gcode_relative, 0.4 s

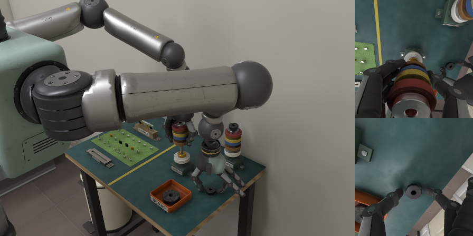R 487 -248 769, 0 0 -100, 51 -86 0, 42, tips 0 -31 145, 23 102 129, 0 29 146, -23 103 129. L 519 -95 888, -1 0 -100, 0 -100 0, 51, tips 0 33 145, 23 -25 146, 0 -36 147, -23 -27 146. Base. Camera -189 -775 1530, 62 61 -50, 68 -73 -5

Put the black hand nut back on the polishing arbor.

T1 G91 G1 X0.0 Y0.0 Z0.0 A0.0 B0.0 C0.0 S42.0
T2 G91 G1 X0.0 Y-0.5 Z-12.1 A0.0 B0.0 C0.0 S36.6
